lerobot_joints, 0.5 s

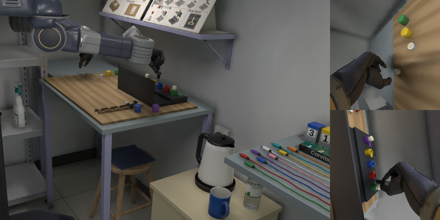R joints 9 83 -87 74 38 -62 22, 642 29 988, 42 -32 -85, 71 70 8, 2, tips 15 35 124, 16 59 125, 7 45 63, -10 43 56, -22 42 51. L joints 74 98 -117 92 49 -67 67, 442 544 914, -27 33 -90, -77 -64 0, 21, tips 15 -22 124, 15 -72 125, 6 -44 74, -10 -40 66, -22 -39 60. Torso joints 578. Base. Camera -172 -1325 1368, 51 79 -34, 85 -51 8
{"right_j1.pos": 8.6, "right_j2.pos": 82.6, "right_j3.pos": -87.2, "right_j4.pos": 73.7, "right_j5.pos": 37.7, "right_j6.pos": -62.2, "right_j7.pos": 21.9, "right_grip.pos": 2, "right_thumb_x.pos": 15.0, "right_thumb_y.pos": 34.8, "right_thumb_z.pos": 124.1, "right_index_x.pos": 15.7, "right_index_y.pos": 58.9, "right_index_z.pos": 125.3, "right_middle_x.pos": 6.9, "right_middle_y.pos": 44.8, "right_middle_z.pos": 63.0, "right_ring_x.pos": -10.4, "right_ring_y.pos": 42.6, "right_ring_z.pos": 55.9, "right_little_x.pos": -21.9, "right_little_y.pos": 41.9, "right_little_z.pos": 50.6, "left_j1.pos": 73.7, "left_j2.pos": 97.6, "left_j3.pos": -116.8, "left_j4.pos": 91.9, "left_j5.pos": 49.0, "left_j6.pos": -66.8, "left_j7.pos": 67.4, "left_grip.pos": 21, "left_thumb_x.pos": 15.4, "left_thumb_y.pos": -22.1, "left_thumb_z.pos": 124.2, "left_index_x.pos": 15.4, "left_index_y.pos": -71.6, "left_index_z.pos": 125.3, "left_middle_x.pos": 6.1, "left_middle_y.pos": -43.7, "left_middle_z.pos": 73.8, "left_ring_x.pos": -10.1, "left_ring_y.pos": -40.2, "left_ring_z.pos": 66.0, "left_little_x.pos": -21.6, "left_little_y.pos": -39.3, "left_little_z.pos": 59.6, "t1.pos": 577.7, "forward.pos": 0.0, "left.pos": 0.0, "turn_left.pos": 0.0}

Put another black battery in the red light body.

{"right_j1.pos": -0.8, "right_j2.pos": 81.2, "right_j3.pos": -93.3, "right_j4.pos": 56.7, "right_j5.pos": 32.1, "right_j6.pos": -53.0, "right_j7.pos": 13.7, "right_grip.pos": 0, "right_thumb_x.pos": 15.9, "right_thumb_y.pos": 44.1, "right_thumb_z.pos": 121.4, "right_index_x.pos": 16.8, "right_index_y.pos": 50.1, "right_index_z.pos": 122.6, "right_middle_x.pos": 6.9, "right_middle_y.pos": 44.9, "right_middle_z.pos": 63.0, "right_ring_x.pos": -10.6, "right_ring_y.pos": 42.9, "right_ring_z.pos": 55.8, "right_little_x.pos": -21.5, "right_little_y.pos": 41.9, "right_little_z.pos": 50.5, "left_j1.pos": 73.8, "left_j2.pos": 97.8, "left_j3.pos": -116.7, "left_j4.pos": 92.0, "left_j5.pos": 49.1, "left_j6.pos": -66.8, "left_j7.pos": 67.2, "left_grip.pos": 21, "left_thumb_x.pos": 15.7, "left_thumb_y.pos": -22.1, "left_thumb_z.pos": 124.3, "left_index_x.pos": 15.3, "left_index_y.pos": -71.3, "left_index_z.pos": 125.2, "left_middle_x.pos": 6.0, "left_middle_y.pos": -44.0, "left_middle_z.pos": 73.2, "left_ring_x.pos": -10.2, "left_ring_y.pos": -40.3, "left_ring_z.pos": 65.7, "left_little_x.pos": -21.3, "left_little_y.pos": -39.3, "left_little_z.pos": 59.7, "t1.pos": 577.3, "forward.pos": 0.0, "left.pos": 0.0, "turn_left.pos": 0.0}
